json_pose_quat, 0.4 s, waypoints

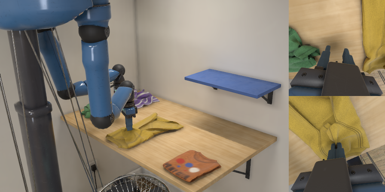R 353 -45 62, 0 -1 -100, -35 -94 1, 5. L 460 160 91, 0 0 -100, -34 -94 0, 37. Base. Camera -616 -1298 815, 61 71 -34, 75 -66 -4
{"right": {"position": [0.353, -0.045, 0.062], "rotation": [0.003, 0.984, -0.180, 0.001], "gripper": 0.005}, "left": {"position": [0.460, 0.160, 0.091], "rotation": [0.002, 0.985, -0.173, -0.002], "gripper": 0.037}, "base": [0.000, 0.000, 0.000]}

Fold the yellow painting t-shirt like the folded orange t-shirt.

{"right": {"position": [0.352, -0.032, 0.045], "rotation": [0.002, 0.978, -0.208, -0.001], "gripper": 0.007}}
